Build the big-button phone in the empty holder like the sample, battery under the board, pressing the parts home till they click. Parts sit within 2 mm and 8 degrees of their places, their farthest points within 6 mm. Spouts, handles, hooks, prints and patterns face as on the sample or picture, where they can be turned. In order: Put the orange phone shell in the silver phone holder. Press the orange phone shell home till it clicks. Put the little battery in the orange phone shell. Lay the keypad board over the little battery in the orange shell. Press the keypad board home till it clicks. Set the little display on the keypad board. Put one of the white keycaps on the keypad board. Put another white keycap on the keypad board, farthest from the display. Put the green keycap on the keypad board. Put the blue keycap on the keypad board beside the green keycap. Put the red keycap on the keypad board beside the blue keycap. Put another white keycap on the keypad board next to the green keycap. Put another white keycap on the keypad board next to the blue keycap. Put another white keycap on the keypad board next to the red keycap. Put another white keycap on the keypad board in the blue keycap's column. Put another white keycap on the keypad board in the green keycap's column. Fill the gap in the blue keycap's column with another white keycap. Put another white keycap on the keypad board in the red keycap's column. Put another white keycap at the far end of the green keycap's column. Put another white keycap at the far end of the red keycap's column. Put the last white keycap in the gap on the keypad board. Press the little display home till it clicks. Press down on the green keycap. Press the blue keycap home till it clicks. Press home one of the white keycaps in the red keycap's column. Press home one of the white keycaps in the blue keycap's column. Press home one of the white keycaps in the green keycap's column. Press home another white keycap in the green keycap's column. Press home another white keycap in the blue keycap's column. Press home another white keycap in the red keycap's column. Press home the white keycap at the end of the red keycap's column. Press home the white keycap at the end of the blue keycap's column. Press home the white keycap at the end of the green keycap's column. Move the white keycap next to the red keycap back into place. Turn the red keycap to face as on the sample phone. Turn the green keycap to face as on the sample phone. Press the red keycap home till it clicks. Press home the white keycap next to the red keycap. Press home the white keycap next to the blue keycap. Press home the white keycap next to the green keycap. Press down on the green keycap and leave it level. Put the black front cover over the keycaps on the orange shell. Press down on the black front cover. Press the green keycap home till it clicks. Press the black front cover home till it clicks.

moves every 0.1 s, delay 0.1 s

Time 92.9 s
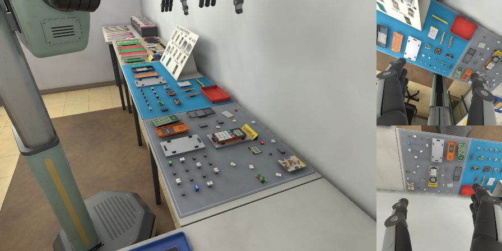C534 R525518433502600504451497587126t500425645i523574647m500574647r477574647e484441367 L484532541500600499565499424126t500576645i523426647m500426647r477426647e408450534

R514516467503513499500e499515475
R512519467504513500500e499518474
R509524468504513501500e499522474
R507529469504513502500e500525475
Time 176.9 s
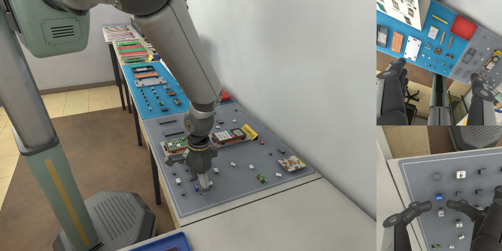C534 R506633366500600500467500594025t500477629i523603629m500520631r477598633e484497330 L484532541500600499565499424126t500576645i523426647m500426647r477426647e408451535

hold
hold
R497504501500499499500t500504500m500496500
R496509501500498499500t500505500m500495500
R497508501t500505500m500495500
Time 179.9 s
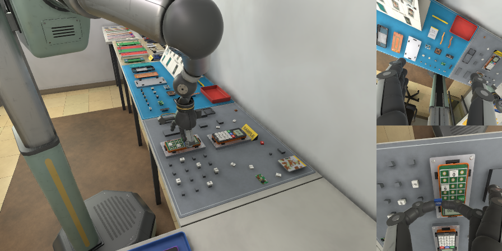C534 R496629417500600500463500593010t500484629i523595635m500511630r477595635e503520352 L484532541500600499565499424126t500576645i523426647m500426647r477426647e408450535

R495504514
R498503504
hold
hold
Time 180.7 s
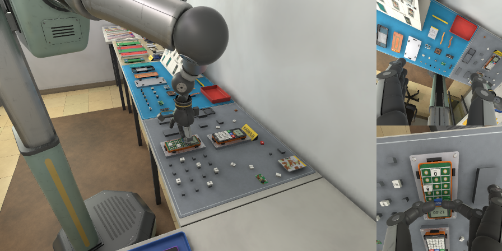C534 R495631421500600500463500593010t500484629i523595635m500511630r477595635e505523356 L484532541500600499565499424126t500576645i523426647m500426647r477426647e408450535

R499504499
hold
hold
hold
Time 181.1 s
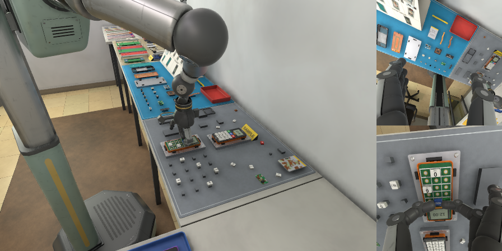C534 R495633421500600500463500593010t500484629i523595635m500511630r477595635e505523356 L484531541500600499565499424126t500576645i523426647m500426647r477426647e408450535

R499500500500500499500t500501500
Rm500499500
R498500500500500499500t500499500m500501500
hold
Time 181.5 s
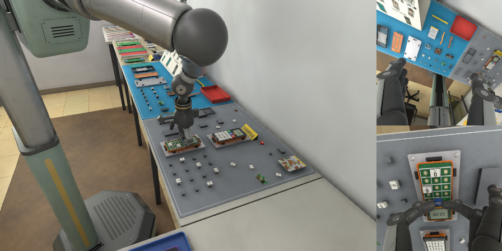C534 R495633421501600500463500593010t500483629i523595635m500511630r477595635e505523356 L484532541500600499565499424126t500576645i523426647m500426647r477426647e408451535

R499496500t500499500
R502493500t500498500m500503501
R513493501500502500500t500496500i500502498m500505501r500502498
R527495502500505500500t500494500i500505497m500508501r500505497
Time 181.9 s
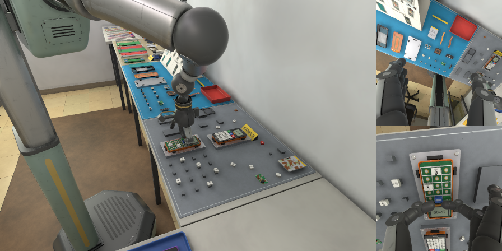C534 R496631421501600500464500593013t500482629i523595635m500513630r477595635e505523356 L484532541500600499565499424126t500576645i523426647m500426647r477426647e408451535

R546497504500508500500t500496500i500505496r500505497
R559499504500509500500i500504497m500505500r500504497
R566499505500510500500i500502498r500502498
R568498505500511500500i500503498r500502498
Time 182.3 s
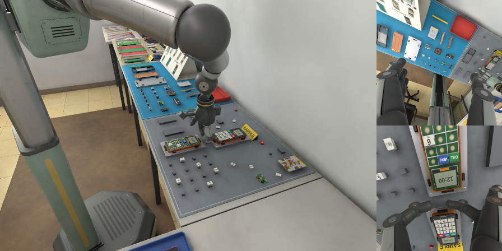C534 R518631422501600500475500597025t500478629i523599632m500520631r477600631e506522358 L484531541500600499565499424126t500576645i523426647m500426647r477426647e408451535

R567498505500511500500r500504496
R567498505500511499500i500503497r500504496e514504533
R567498504500511499500i500502498
R566499504500511499500r500503498
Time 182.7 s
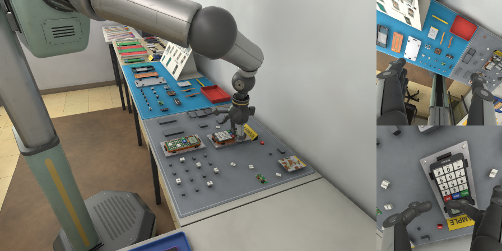C534 R549631425500600500492500600026t500477629i523602630m500521631r477600632e511524369 L484532541500600499565499424126t500576645i523426647m500426647r477426647e408451535

R554505503500509500500
R542510503500507499500e509508554
R525510501499505499500e503505542
R511506500
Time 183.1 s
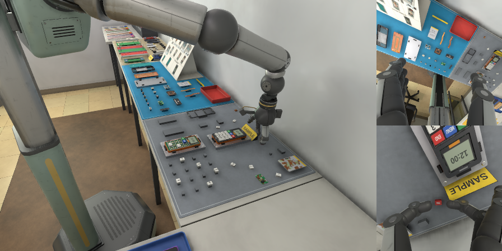C534 R572634427499600500505500600026t500477629i523603629m500520630r477602629e516527393 L484532541500600499565499424126t500576645i523426647m500426647r477426647e408450535

R502504498
hold
hold
hold
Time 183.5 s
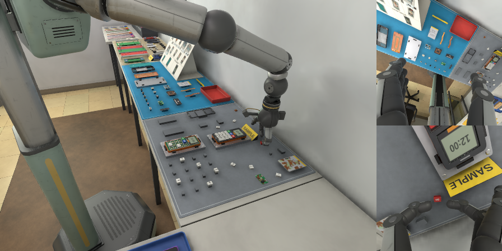C534 R574636426500600500506500600026t500477629i523603629m500521630r477602629e516528395 L484531540500600499565499424126t500576645i523426647m500426647r477426647e408450535

hold
hold
R497498500
hold
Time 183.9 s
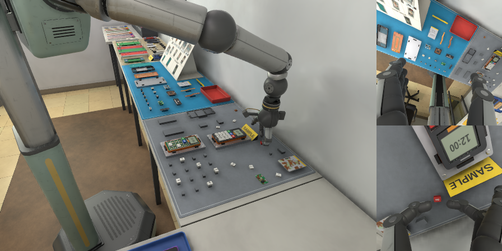C534 R574636427500600500506500600026t500477629i523603629m500521630r477602629e516528395 L484532541500600499565499424126t500576645i523426647m500426647r477426647e408451535

R497498500
hold
hold
R498503499500499500500t500502500m500499500
R499508498t500505500m500495500
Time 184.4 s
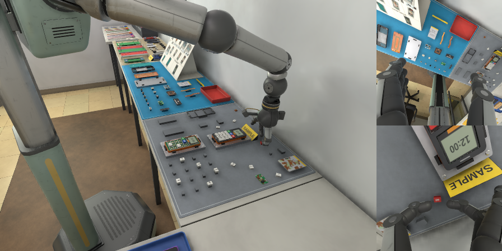C534 R573636427500600500506500600026t500477629i523603629m500521630r477602629e516528395 L484531541500600499565499424126t500576645i523426647m500426647r477426647e408450535

R499508498500499499500
R498504499t500504500m500495500
R497501499500500500500t500503500m500495500
Rt500503499m500495500
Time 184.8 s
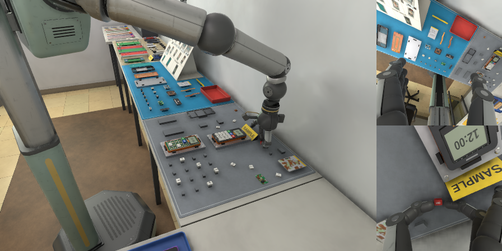C534 R574639426500600500504500600017t500482629i523603629m500516630r477602629e515530396 L484532541500600499565499424126t500576645i523426647m500426647r477426647e408451535

Rt500503499m500495500
Rt500504500m500495500
Rt500500499i500498502m500499499r500498501
Ri500496504r500496503
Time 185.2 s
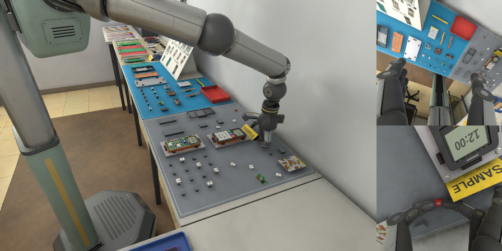C534 R574639426500600500504500600011t500484629i523603629m500512631r477602629e515530397 L484531541500600499565499424126t500576645i523426647m500426647r477426647e408450535

Ri500495504m500499498r500496504
Rt500502500i500497502m500497499r500498502
Ri500499501r500496503
Ri500498502r500499501
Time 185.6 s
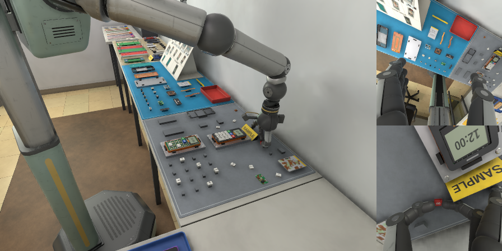C534 R574639426500600500504500600011t500483628i523598633m500512630r477600632e515530397 L484532541500600499565499424126t500576645i523426647m500426647r477426647e408451535

Rt500501500
R498497500i500499500
R497493500i500501499
R495485499500497500500
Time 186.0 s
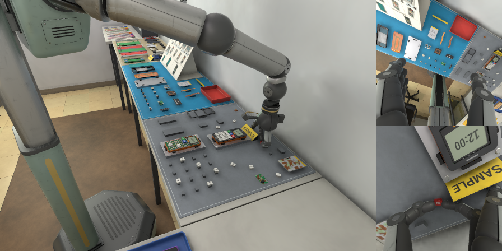C534 R574639426500600500504500600010t500484629i523596635m500511630r477598633e515530396 L484531541500600499565499424126t500576645i523426647m500426647r477426647e408451535

R492479499500492500500t500502499i500498501
R486477498500483500500
R478480498500473500500
R470488497500463500500
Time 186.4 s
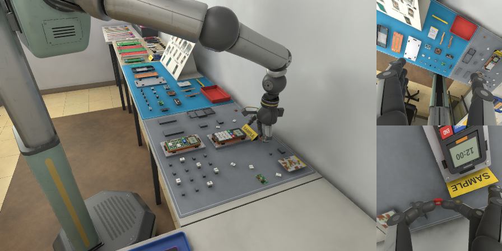C534 R571632426500600500490500600010t500484629i523595635m500511630r477599633e516525388 L484532541500600499565499424126t500576645i523426647m500426647r477426647e408450535

R465495496500456500500
R462498495500452500500
R461499495500450500500e496489480
R461499496500450500500
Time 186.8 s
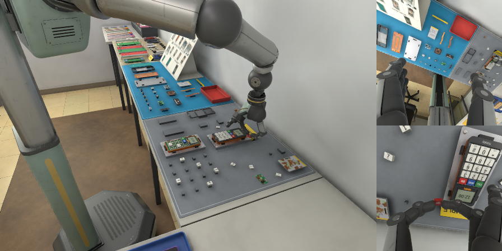C534 R556629424500600500432500574010t500484629i523594635m500511630r477599633e514519374 L484531541500600499565499424126t500576645i523426647m500426647r477426647e408451535

R461499496500449499500
R461499496499449499500
R461499496499449500500
R461499495499449501500
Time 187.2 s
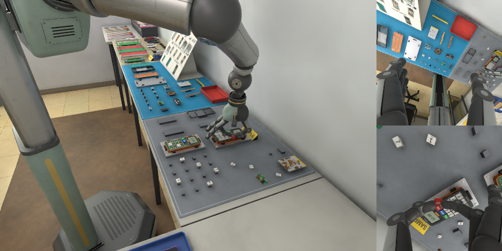C534 R540629421501600500400501506010t500484629i523594635m500511630r477599633e511515365 L484532541500600499565499424126t500576645i523426647m500426647r477426647e408450535

R461499495500449500500
R461500495500449500500
R461500495499450500500e497496493
R461499495500450500500e497496495
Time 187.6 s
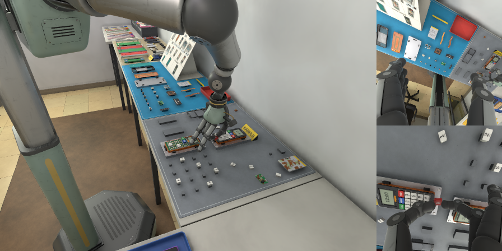C534 R521629419500600500432500427010t500484629i523594635m500511630r477599633e508514358 L484532541500600499565499424126t500576645i523426647m500426647r477426647e408450535

R461499496500450500500
R462500496500451500500
R466500496500455500500
R472501496499463500500
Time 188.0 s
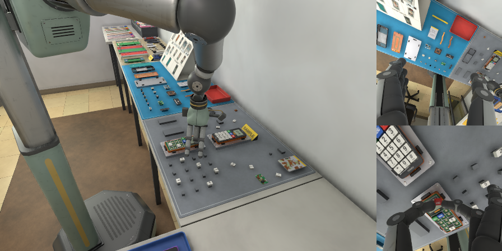C534 R506629417500600500492500400010t500484629i523594635m500511630r477599633e507513356 L484532541500600499565499424126t500576645i523426647m500426647r477426647e408450535

R479503497499472500500
R487504499500484500500
R493503500500493500500
R497501500500497500500
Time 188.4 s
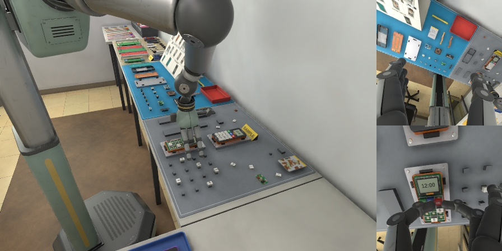C534 R497630416500600500534500406010t500484629i523594635m500511630r477599633e506514355 L484532541500600499565499424126t500576645i523426647m500426647r477426647e408450535

R498500500
hold
hold
R499499500
hold
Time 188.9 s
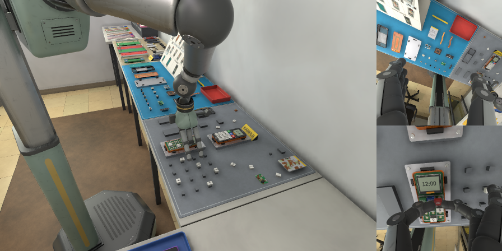C534 R497631416500600500537500407010t500484629i523594635m500511630r477599633e506515355 L484532541500600499565499424126t500576645i523426647m500426647r477426647e408450535

R500499500
hold
hold
R499499500
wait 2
R499502499
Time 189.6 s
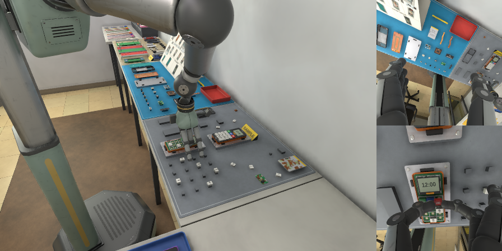C534 R497631416500600500537500407010t500484629i523594635m500511630r477599633e506515355 L484532541500600499565499424126t500576645i523426647m500426647r477426647e408450535

R499504498
R498505499
R498504500
hold
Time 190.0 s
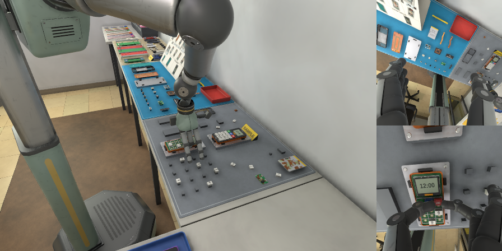C534 R497633415500600500537500407010t500484629i523594635m500511631r477599633e506515356 L484532541500600499565499424126t500576645i523426647m500426647r477426647e408450535

hold
Rt500501500
R500500499500500501500t500501500m500499500
Rt500499500m500501500
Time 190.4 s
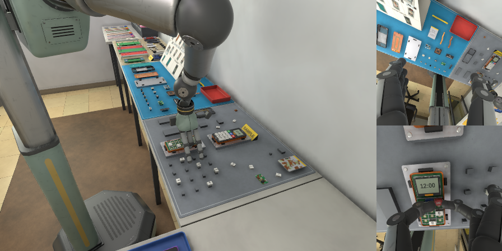C534 R497633415500600500537500407010t500484628i523594635m500512631r477599633e506515356 L484532541500600499565499424126t500576645i523426647m500426647r477426647e408450535

hold
R500497499t500498500m500502500
R501494499499502499500m500502500
R509493495500508499500t500496500i500501499m500504500
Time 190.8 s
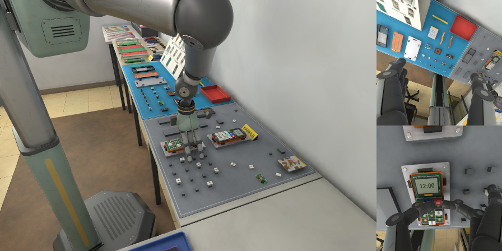C534 R497632415499600500537500407013t500483629i523594635m500513631r477599633e506515355 L484532541500600499565499424126t500576645i523426647m500426647r477426647e408450535

R520495489500515500500t500496500i500503498m500506500r500501499
R536497480500525500500t500498500i500505496r500503498
R548499474500534500500i500506496m500503500r500503497
R555499471501539500500i500505496m500501500r500503497
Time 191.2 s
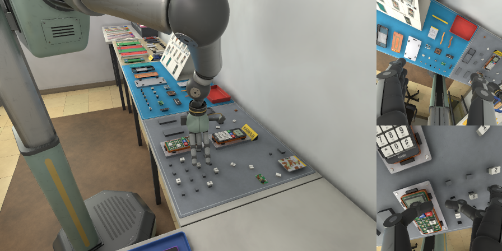C534 R510631409499600500507500400021t500480628i523598633m500518631r477599632e503513351 L484531541500600499565499424126t500576645i523426647m500426647r477426647e408450535

R556500470500540499500r500503498
R550504473500536499500
R541509478500530499500i500503497
R526509486500520499500e508503511
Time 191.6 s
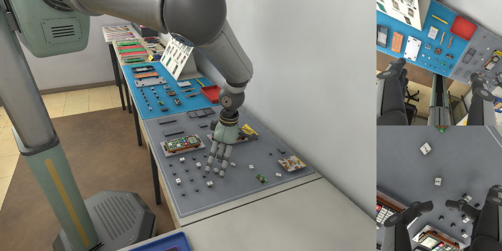C534 R533633397500600500452500412022t500480628i523599632m500519631r477602630e502512348 L484532541500600499565499424126t500576645i523426647m500426647r477426647e408450535

R513506493500510499500i500504496
R504502498r500502498
Ri500504496
R498499500500500500500i500504496
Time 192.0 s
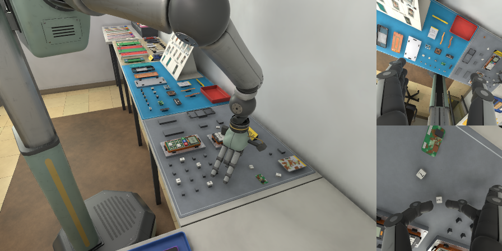C534 R539636394500600500440500420022t500480628i523599632m500519631r477601631e503512350 L484532541500600499565499424126t500576645i523426647m500426647r477426647e408450535

R499499500
hold
Rt500501501i500503497m500498500r500502498
R498503500t500505501m500495500
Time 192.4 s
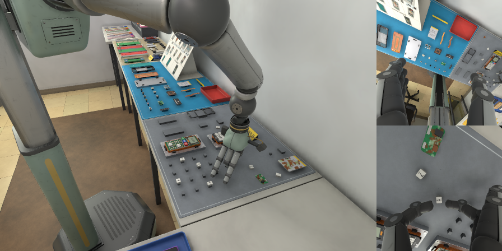C534 R539636394500600500440500420021t500480628i523599632m500519631r477601631e503512351 L484532541500600499565499424126t500576645i523426647m500426647r477426647e408450535

R497508500500499500500t500505500m500495500
R498508500m500495500
R499505500t500503500m500495500
Rt500503500i500504496m500495500
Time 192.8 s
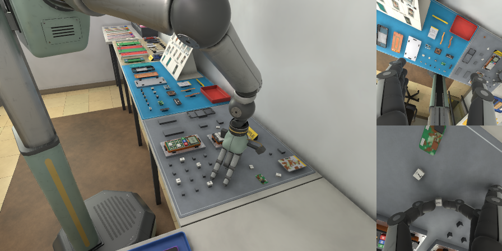C534 R539639394500600500441500420012t500484629i523598633m500513631r477600631e504513352 L484532541500600499565499424126t500576645i523426647m500426647r477426647e408450535

R498499500t500503500m500495500
Rt500500499m500499499
Ri500502498m500498498r500501499
Ri500501499r500499500
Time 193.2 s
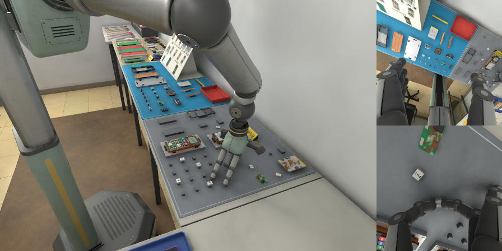C534 R539639394500600500441500420008t500485629i523598633m500511631r477600631e504514352 L484532541500600499565499424126t500576645i523426647m500426647r477426647e408450535

Rt500502499m500497499r500499501
Ri500501499
Rr500501499
hold
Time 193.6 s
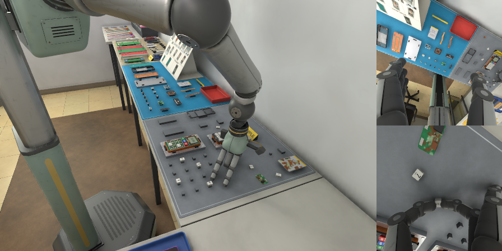C534 R539639394500600500441500420007t500485629i523597634m500510631r477598633e504514352 L484532541500600499565499424126t500576645i523426647m500426647r477426647e408450535

Rt500501500
Rr500498501
R499497500
R498493501r500497502
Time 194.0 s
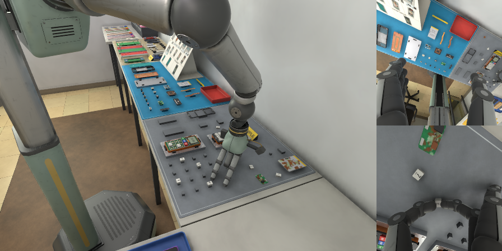C534 R539639394500600500441500420007t500486629i523597634m500510631r477597634e504514352 L484532541500600499565499424126t500576645i523426647m500426647r477426647e408450535

R492485504500502499500
R483478509500505500500
R467479518500510500500
R454484527500515500500
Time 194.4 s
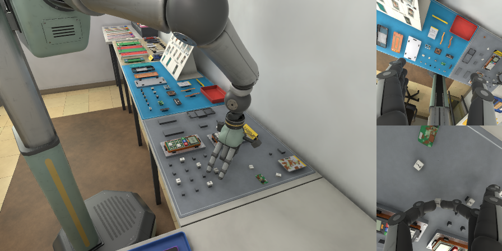C534 R534632397500600500436500423007t500485629i523596635m500509631r477595635e502512349 L484532541500600499565499424126t500576645i523426647m500426647r477426647e408450535

R444492532500518500500
R441498535500519500500
R442500535500519501500
R443500534500519501500e516511526
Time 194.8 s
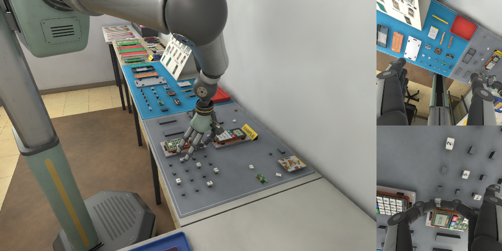C534 R510629411501600500418501443007t500485629i523596635m500509631r477595635e503512349 L484531541500600499565499424126t500576645i523426647m500426647r477426647e408450535

R451501528500516501500e516510528
R462501522500512500500
R477502512500507500500
R490502505
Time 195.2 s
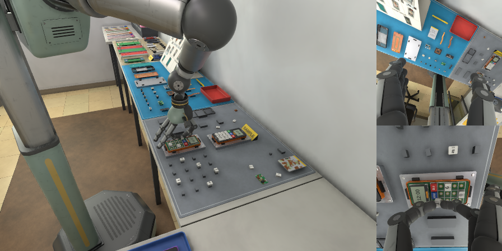C534 R491630422501600500408500461007t500485629i523596635m500509631r477595635e509517360 L484532541500600499565499424126t500576645i523426647m500426647r477426647e408451534

R496501501500501501500
hold
hold
hold
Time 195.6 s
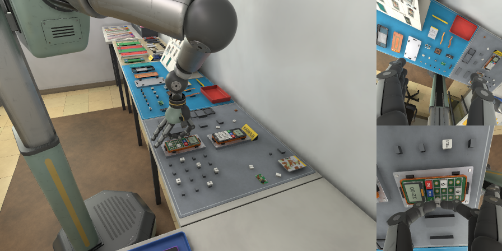C534 R490631422500600500407500463007t500485629i523596635m500509631r477595635e509518362 L484531540500600499565499424126t500576645i523426647m500426647r477426647e408451534

R499502500
R500505499
R499505499
R499503500
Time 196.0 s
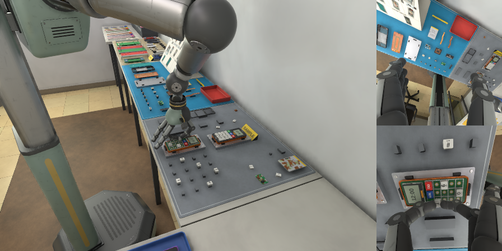C534 R490632422500600499407500463007t500485629i523596635m500509631r477595635e509519362 L484532541500600499565499424126t500576645i523426647m500426647r477426647e408451535

R499501500
hold
hold
R499500500501500500500i500501499m500499500
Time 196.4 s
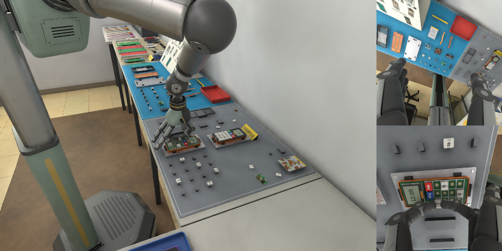C534 R490633422500600500407500463007t500486629i523596635m500510631r477595635e509519363 L484531541500600499565499424126t500576645i523426647m500426647r477426647e408451535

R499500500502500500500t500500501i500501500m500499500
Rt500499500m500501500
Rt500498500i500501499
R498497499i500500501m500501499
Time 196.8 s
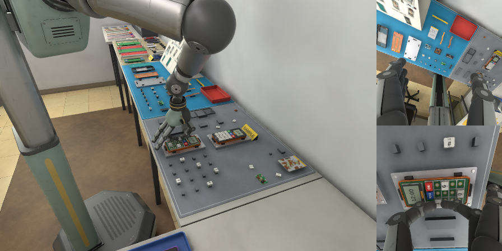C534 R490633422500600502407501463007t500486628i523595635m500511631r477595635e509519361 L484532541500600499565499424126t500576645i523426647m500426647r477426647e408451534

R500493498499502500500t500497501i500501500m500502500
R505493493499509500500t500494500i500502498m500507500r500502498
R511495486500518500500t500492500i500505496m500510500r500505496
R521497474500529500500t500494500i500506495m500508500r500506496
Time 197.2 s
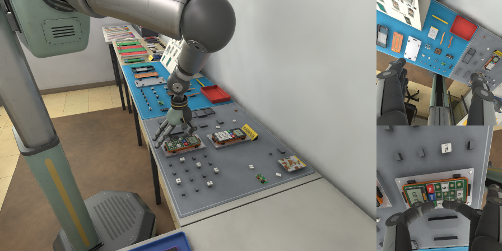C534 R492631420500600501404500472016t500482629i523596634m500515631r477596634e508518360 L484532541500600499565499424126t500576645i523426647m500426647r477426647e408451534

R529498466500540500500t500497500r500505497
R532499462501546500500i500502498r500503498
R534499459500548500500
R535498460500548500500i500502498
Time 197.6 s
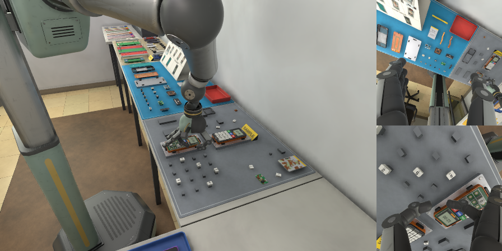C534 R505631405500600501406500533026t500477628i523600631m500521631r477602630e501513347 L484531540500600499565499424126t500576645i523426647m500426647r477426647e408451535

R533499461500547500500i500503497
R530501464500543500500
R525503470500535500500
R516504481500523499500i500504497
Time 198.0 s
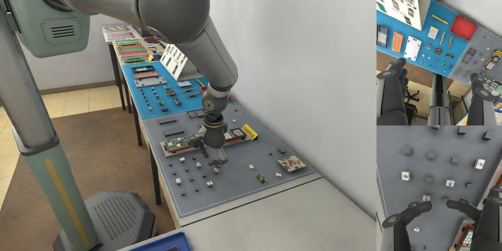C534 R520631389500600500447500585026t500477628i523600631m500521631r477602630e494509339 L484532541500600499565499424126t500576645i523426647m500426647r477426647e408451535

R507504491500512499500
R501502497i500502498
R499500500
R499499501500500500500
